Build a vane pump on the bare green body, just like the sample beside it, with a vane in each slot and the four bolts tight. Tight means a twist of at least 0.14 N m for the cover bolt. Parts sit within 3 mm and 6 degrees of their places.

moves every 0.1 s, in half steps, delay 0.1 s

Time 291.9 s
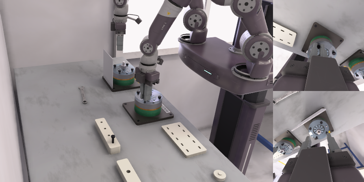C528 R486619588500600500492500600056e530509580 L519645508501600501441500580012e554529500

L502500498500612500500
L502500500500610502500
L502500500500610502500
L502500500500612502500
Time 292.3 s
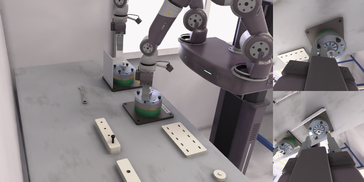C528 R486619587500600500492500600056e530509580 L519645508501600501519499598012e554529500

L502500500500610502500
L502500500500610502500
L502500500500612502500
L502500500500612502500
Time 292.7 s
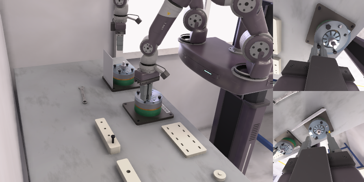C528 R486619587500600500492500600056e530509580 L519645508501600501586499552012e554529500

L502500500500610502500
L502500500500612502500
L502500500500610502500
L502500500500610502500
